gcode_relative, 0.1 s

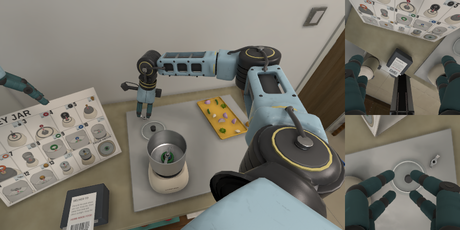R 528 -331 170, 15 14 -98, 70 -71 1, 22, tips 19 -19 131, 19 19 131, -19 19 131, -19 -19 131. L 578 0 381, 0 0 -100, 0 -100 0, 112, tips 19 66 131, 19 -66 131, -19 -66 131, -19 66 131. Base. Head -46 46. Camera 110 -61 658, 47 -50 -72, -72 -69 0

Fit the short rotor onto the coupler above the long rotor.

T1 G91 G1 X19.3 Y-8.0 Z-13.4 A0.7 B-0.7 C-4.5 S22.1
T2 G91 G1 X0.3 Y-0.2 Z0.3
